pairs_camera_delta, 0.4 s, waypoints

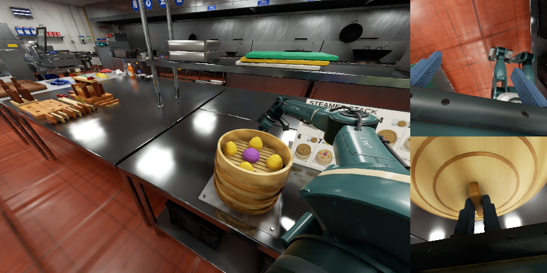R 272 -10 767, -36 65 67, -47 49 -73, 14. L -523 69 33, 0 83 56, 85 -30 44, 110. Base. Head -32 34. Camera 1284, 0 -83 -56

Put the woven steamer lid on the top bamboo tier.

R: position x=-11 y=-121 z=-105 rotation rx=+0.2 ry=+0.1 rz=+0.0 grip=-14 | L: position x=+0 y=+0 z=+0 | base forward=+0 left=+0 turn_left=+0.0
